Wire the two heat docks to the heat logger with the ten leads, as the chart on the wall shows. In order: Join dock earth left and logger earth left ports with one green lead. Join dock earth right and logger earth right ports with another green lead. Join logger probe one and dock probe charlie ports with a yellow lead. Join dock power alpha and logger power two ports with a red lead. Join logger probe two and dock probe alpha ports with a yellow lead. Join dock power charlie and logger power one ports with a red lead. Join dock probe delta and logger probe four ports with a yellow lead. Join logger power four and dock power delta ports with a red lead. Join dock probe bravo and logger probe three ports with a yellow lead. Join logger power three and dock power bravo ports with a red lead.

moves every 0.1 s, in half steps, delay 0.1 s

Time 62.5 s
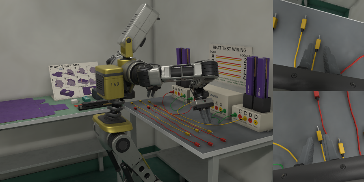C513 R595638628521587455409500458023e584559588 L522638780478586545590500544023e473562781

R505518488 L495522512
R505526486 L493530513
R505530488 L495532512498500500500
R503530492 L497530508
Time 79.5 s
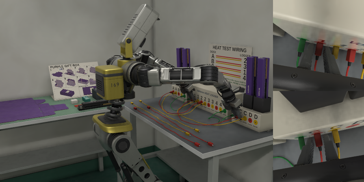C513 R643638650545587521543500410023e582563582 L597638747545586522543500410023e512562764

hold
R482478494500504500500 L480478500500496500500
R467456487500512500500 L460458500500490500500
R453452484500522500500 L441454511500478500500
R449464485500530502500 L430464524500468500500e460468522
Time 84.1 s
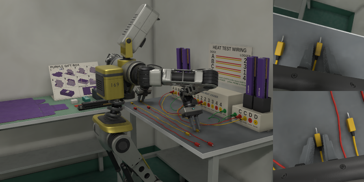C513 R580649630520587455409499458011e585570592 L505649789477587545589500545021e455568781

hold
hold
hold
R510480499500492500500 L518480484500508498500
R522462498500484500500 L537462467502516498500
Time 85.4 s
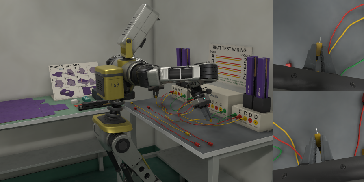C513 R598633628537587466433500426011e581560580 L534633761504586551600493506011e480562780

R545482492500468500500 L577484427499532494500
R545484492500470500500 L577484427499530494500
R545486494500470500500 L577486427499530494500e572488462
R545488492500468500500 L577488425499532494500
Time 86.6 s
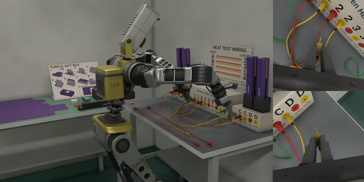C513 R627626622550587498497500400011e570559561 L585626711545585529578480440011e522560755

R541506490500468500500 L573506422496532496500
R541510492500468500500 L575508423494532495500
R543516494500468500500 L575514425494532495500
R545520494500468500500 L575520431494532495500
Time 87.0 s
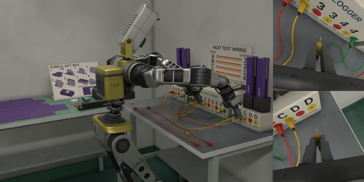C513 R636628620549587511521500402011e568560558 L601628694552584515561476424011e530564743

R548530498500470500500 L575530449494530495500
R552536507500474500500 L569538468494526495500
R545536514498482500500 L557538491496518498500
R537528515 L541530508
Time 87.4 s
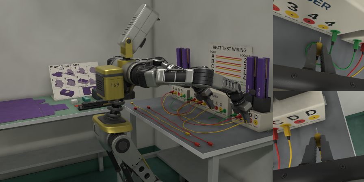C513 R647635620545587520541500409011e571562562 L616635683556583500543471414011e535571732

R521516510500498498500 L523516512500502498500
hold
hold
hold
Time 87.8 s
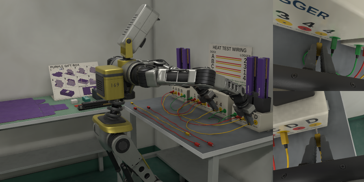C513 R651638622545587521543500410011e575564567 L621638685557582499541471413011e535574729

R504498502 L504500504
R508498503500498502500e505490511 L508500505500500502500
R510498505e507492513 L510500505
R513498507 L512500505
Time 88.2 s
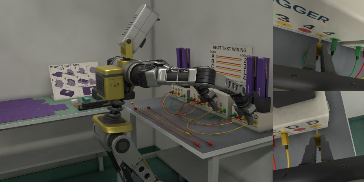C513 R652637623545587522544500410011e576563569 L622638686556583499541471414011e536575729

R515500507 L517500508
R521500512 L523500512
R525498512 L525500514
R525498512 L525500514
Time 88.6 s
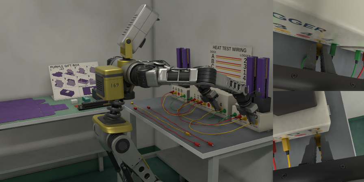C513 R655638624543588521543500410011e578563572 L625638686555584498541471413011e536576726

R523500512 L523500514
hold
hold
R506500503 L506500505
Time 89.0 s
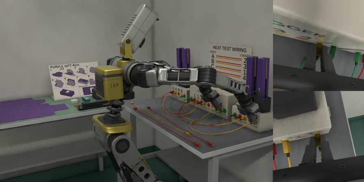C513 R655638624543588520543500410011e578563573 L625638687554584498541471413011e536576725

R496500500 L496500500
R496498498 L494500499
R496498500
hold
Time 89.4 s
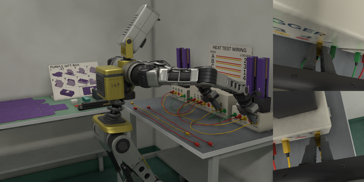C513 R655638624544587521543500410011e578563571 L625638687556583499541471413011e536576727

hold
R498498500500500500510 L498500502500498500510
R500498500
L500498502
hold
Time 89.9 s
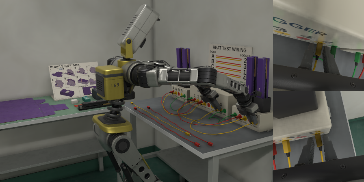C513 R655637624545587521543500410021e578563572 L625638687556583499541471414021e536576727

hold
hold
R483480492500504500503 L478480504500496502503
R465460483500512500500 L453460512502490502500
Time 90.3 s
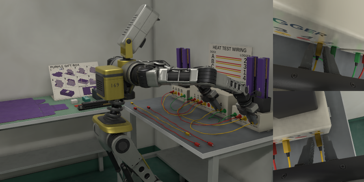C513 R655637624545587521543500410021e578563572 L625638687556583499541471414021e536575727

R452452475500522500500 L431456526504480500500
R446464473500530500500 L420466537506472503500
R446476471500534500500e470502459 L418476543506466505500
R448486471500536500500e475506468 L420484545506464505500
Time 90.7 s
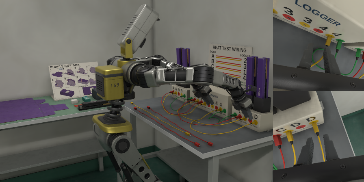C513 R646629619548587514529500404024e571560562 L612629692555583509553473420024e533567738

R450492471500538500500e478504474 L422492545505464507500
R452494473500538500500 L424496545505464507500
R452498473500538500500 L424498543505464507500
R452500471500536500500 L424500543503464506500
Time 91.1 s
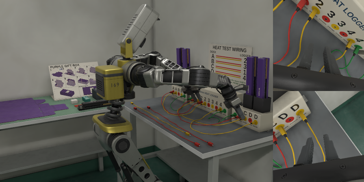C513 R635626613550587501502500400024e566561556 L595627702547584525573478436024e529562745

R452502473500536500500 L424502545503464506500
R450502473500536502500 L422504545503466508500
R450504471500536502500 L422506545503466508500
R450506471500538500500 L420506543503464508500
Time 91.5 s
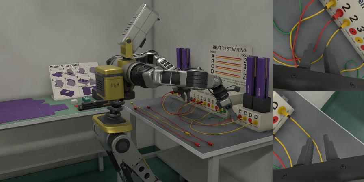C513 R624627607548587487474500403024e563562553 L578627711535585538588483456024e525560751

R448508473500538500500 L420506543503464506500e480496524
R446508471500536500500 L420508543501464506500
R446510471500536502500 L420510543501464508500
R448512471500536502500 L420512543501466508500
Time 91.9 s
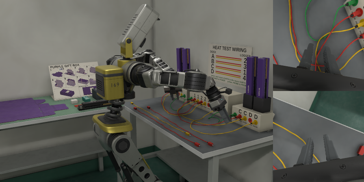C513 R613628601543587475449500414024e561564551 L560628721520586547597488481024e520560757

R448514471500536500500 L420514543501466508500
R446514471500538500500 L418516543499466508500e465488529
R446518471500538502500 L418518543499466508500e461484531
R446520471500536502500 L420518543499464508500
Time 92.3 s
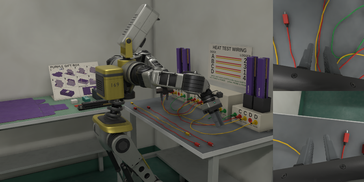C513 R601631595534587464427500432024e558565549 L542631730502587550600494507024e512561764

R448522471498534500500 L424520541499466508500
R454522474498532500500 L430520538499470506500
R464520481500526500500 L443520529498476504500
R471516485500518500500 L456518522498482504500
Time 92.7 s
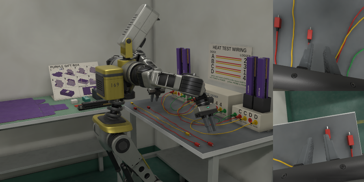C513 R589636588522587455411500455024e556568546 L524636740484587547594499534024e499563773

R485510493500510500500 L477510512
hold
R500500500 L500500500
hold
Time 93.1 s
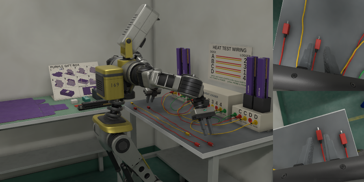C513 R586638586519587454408500461024e555568546 L520638742480587546592500539024e496564775

R500500498 L500502502
R503510494 L497510506500498500500
R505522490 L495520510
R505530488 L495530512
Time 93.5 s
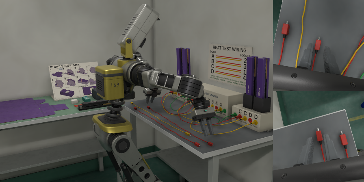C513 R586639586520587454408500461024e555568546 L519639743480587545592500540024e496564775

R505532488 L497532512502498500500
R503530492 L497532510
R503528494 L497528506
R502522498 L500520502
